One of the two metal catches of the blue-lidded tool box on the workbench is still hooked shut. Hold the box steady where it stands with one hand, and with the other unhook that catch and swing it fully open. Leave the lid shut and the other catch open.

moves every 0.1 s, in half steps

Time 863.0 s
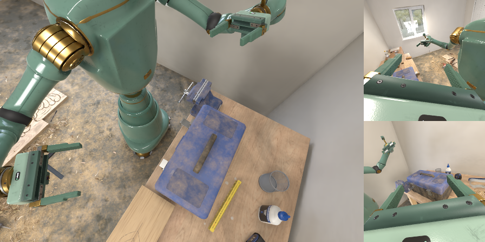C563 R446614269597507524524498403110e365642315 L538585360423508437444538573110e547627439

L500500500500500500495
R504500498501502502500 L498504496502498499500
R511498495501504506491 L497510488506494499487
R526500490502508513500 L495522476513486500500
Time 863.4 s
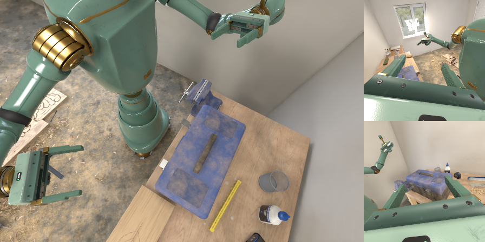C563 R447614268597510522522499403101e365642314 L537587358425510435441536573091e547627439

R544506486502514519494 L492536460520480500486
R555512489502518523500 L492544451523474498500
R554516497503520525493 L493548448526472499486
R552522506503520525500 L492548451526472499500
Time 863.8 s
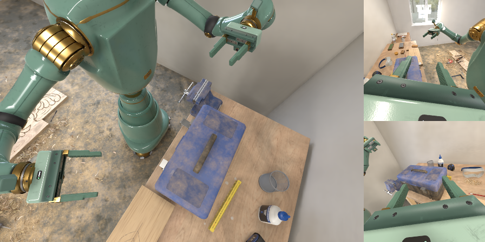C563 R459617267596526511510504401087e365638310 L536597347438523425429524566063e545630438

R549526514503520525493 L492548451526474499486
R546528518504520527500 L492548451526474499500
R543530521504520527493 L493550452525472497487e491506482
R540532523505518524500 L491550453525472497500
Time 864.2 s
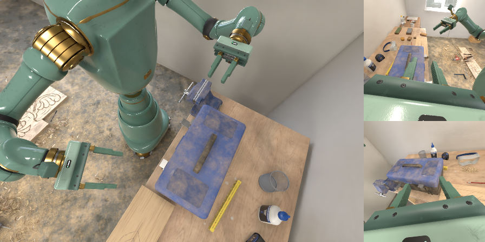C563 R469624271590544499495508400073e364632306 L534607337453538420417513555037e544631435

R537532527503518525494 L491550453525472497486
R535532528503520525500 L492550455526472499500
R533536528503520525493 L493552457526472499487
R532536529503518525500 L494554459526472499500
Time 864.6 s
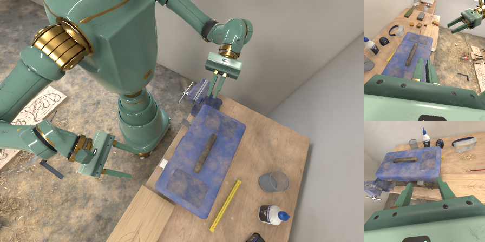C563 R476632277579560488480508402060e365625299 L532619327470554421408505539009e542630430

R532536529503518525496 L494554459525474497491
R531538527505520524500 L495554461525474497500e488490461
R529540528505520524500 L494554463526472499500e485490459
R528540527503518525500 L493556466526472499500e488480461
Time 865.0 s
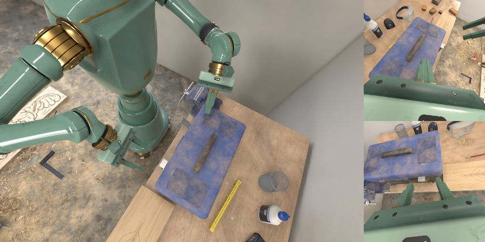C563 R482639282567572481467506406056e374612287 L531629320484567427403501523000e540628422

R529540524503518525500 L494558469525472497500e497466466
R526542518504518522500 L498556477525474497500e500464471
R521540512503516521500 L499552483521478499500e498466472
R516530506502512514500 L498540490517484499500e498474481
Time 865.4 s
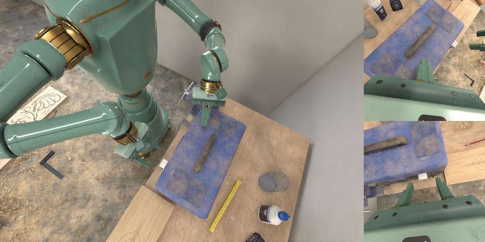C563 R487650286549584475454501411056e391592276 L530642314498580440400500503000e539621415

R510518502502506510500 L499526498511488499500e499482489
R503510501503502505500 L499514503e502490495
R500502500501502502500 L499504503502498499500e502496499
hold
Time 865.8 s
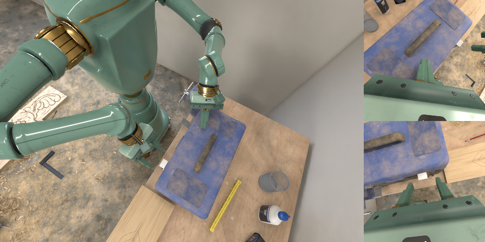C563 R488652286545586475451500413056e397587275 L530645314501582443400500499000e539619414

R501498502
hold
hold
hold
L500506500
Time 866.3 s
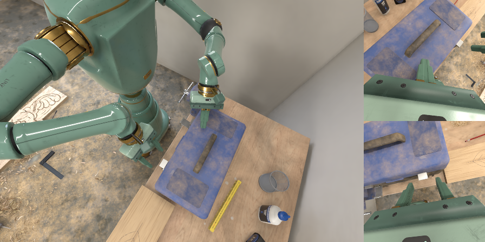C563 R488652286545586475451500413056e398587275 L531645314501582443400500499000e539619414

L500534500
L498558501
L499548503
L501524502
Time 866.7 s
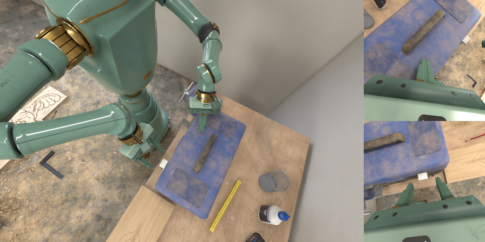C563 R488652286545586475451500413056e398587275 L530654314501582442400500499000e538624415

L500514500
hold
hold
hold
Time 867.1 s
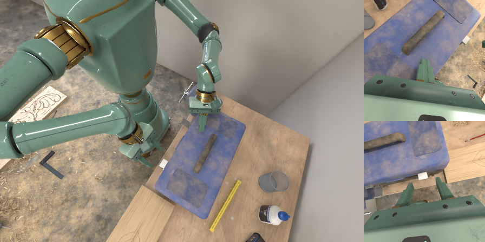C563 R488652286545586475451500413056e398587275 L530654314501581442400501499000e538624415

hold
R505514497500498500497
R514530496
R524552491500500500493
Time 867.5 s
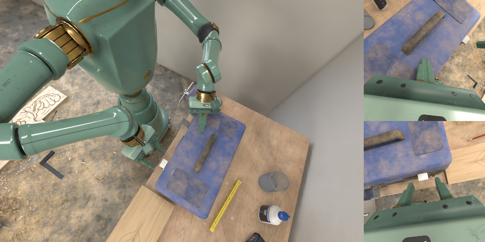C563 R490656286545586475452500412046e400586274 L530654314501581441400501499000e538624415

R531564490500500500500e562482491
R526554490500498500500e555484494
R516532492e534490497
R506514495
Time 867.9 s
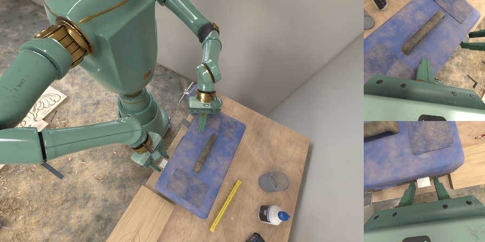C563 R494666284545586476453500412046e411583273 L530654314501581442400501499000e538624415

hold
R502500499
R502500499500500500482
hold
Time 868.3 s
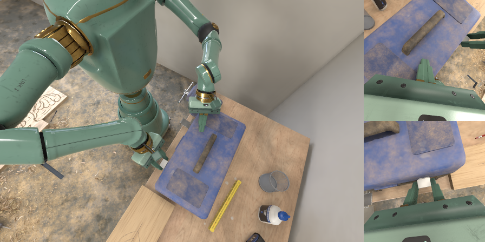C563 R495666284545586476453500412032e411583273 L530654314501581441400501499000e538624415

hold
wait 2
R497502499
R492504502e501492502
R486508507502500504500e501488502
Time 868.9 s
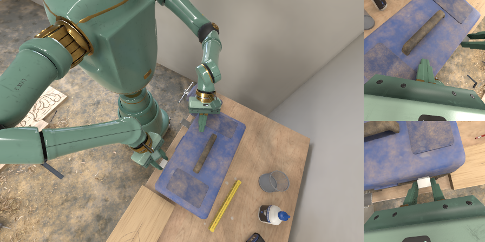C563 R494666285546585475452500412032e411583273 L530654314501581441400501499000e538624415

R480512509e501490502
R475520512503498507500e498500501
R473526513504498509500
R475532512504498509500
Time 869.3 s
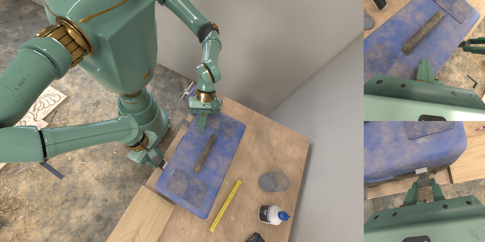C563 R490669287543587476452500412032e411582273 L530654314501581441400501499000e538624415

R478536510503498507500
R484540508505498506506
R488540503504498509500e523502498
R494534501e533494500
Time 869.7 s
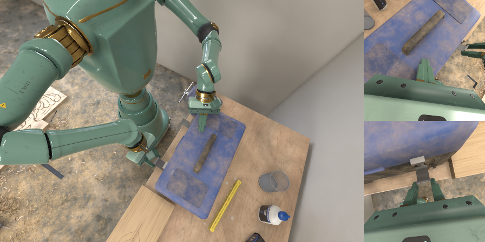C563 R486676289539590479452500412032e413584272 L530654314501581441400501499000e538624415

R497530499502498508500e533492500
R501522497e524496500
R503514496e520496500
R503512496e513504500
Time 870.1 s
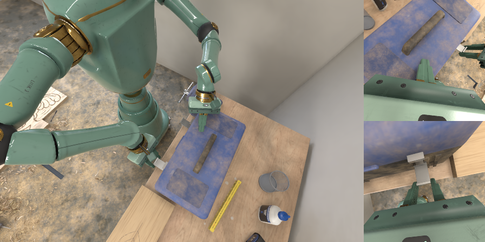C563 R486679289538590480452501412032e417583272 L530654314501581441400501499000e537624415

Re509504500 L500516500
L500518500
hold
R501508497499500503528 L503516501
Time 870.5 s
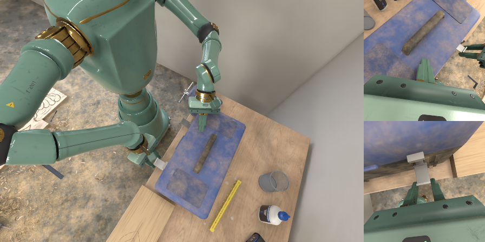C563 R486680289537591480452500412032e417583272 L530654314502581441400501499000e538625415

hold
hold
R500498500
R498494501500498500506 L503514501
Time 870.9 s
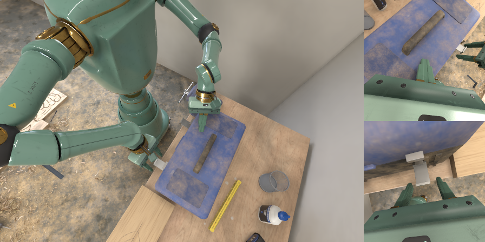C563 R486680289536591480452500412066e418584272 L530654314501581441400501499000e538624415

R496486502 L503508501
R491474504500500500520 L501498502e504482498
R478452506 L502478504
R467432505501502502519 L501454506
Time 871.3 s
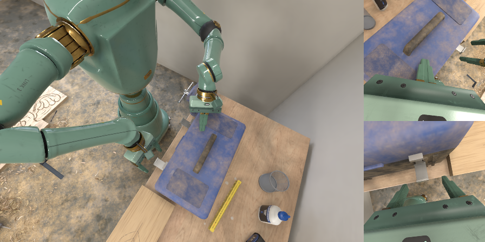C563 R484674289537591480453500412086e412581273 L531652314501582442400500499000e539621415

R460424504 L498440510
R461424501500500500505 L498432514500500500540
R465430501e417506522 L500432518500500500540
R470440501 L500436520500500500540
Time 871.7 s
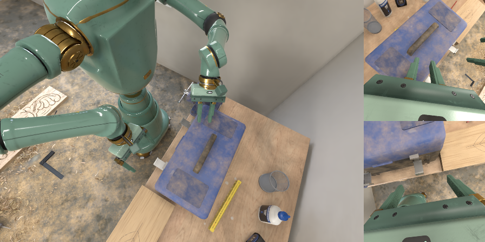C563 R475657289537591480453500412110e393581277 L530637317501582442400501499040e542614416

R478456500 L500452518501500502540
R483472497 L499470512501500502540
R490486498 L498486505500500500540
L499496503500500500530
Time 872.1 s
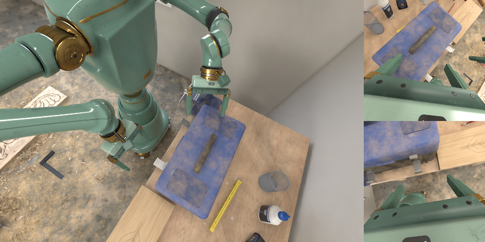C563 R473652289537591480453500412110e388576280 L530631319501582442400500499108e544609417

R498500501501500502500
R500500500
hold
hold
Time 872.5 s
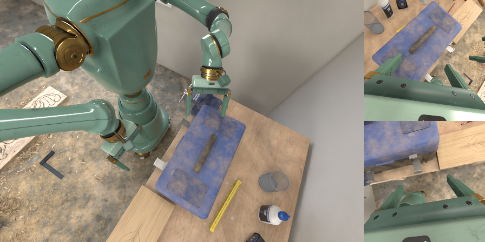C563 R473652289536591480453500412110e388576280 L530631319501582442400500499110e544609417

hold
hold
L500498500
hold
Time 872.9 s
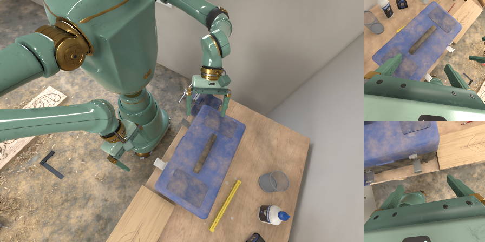C563 R473652289536591480453500412110e388576280 L530631319501582442400500499110e544609417

hold
hold
hold
hold
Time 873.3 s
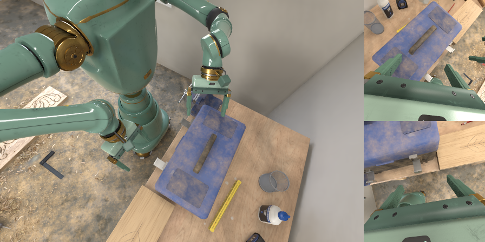C563 R473652289536591480453500412110e388576280 L530631319501582442400500499110e544609417

done
